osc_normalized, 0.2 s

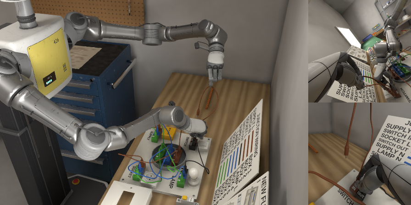R 689 168 62, -11 35 -93, 93 37 3, 0, tips 17 39 133, 18 60 136, 7 49 67, -11 47 60. L 727 242 286, 8 -33 -94, -20 92 -34, 0, tips 19 -46 123, 19 -58 124, 7 -48 68, -12 -47 60. Base. Camera 912 -895 966, -30 77 -56, 94 35 -3

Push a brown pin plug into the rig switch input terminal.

[-0.003, -0.005, -0.006, 0.000, 0.000, 0.000, 1.00, 0.001, 0.011, -0.007, 0.007, -0.013, -0.010, 0.000, 0.000, 0.000, 0.000, 0.000, 0.000, 0.000, 0.000, 0.000, 0.000, 0.000, 0.000, 1.00, 0.000, 0.000, 0.000, 0.000, 0.000, 0.000, 0.000, 0.000, 0.000, 0.000, 0.000, 0.000, 0.000, 0.000, 0.000]
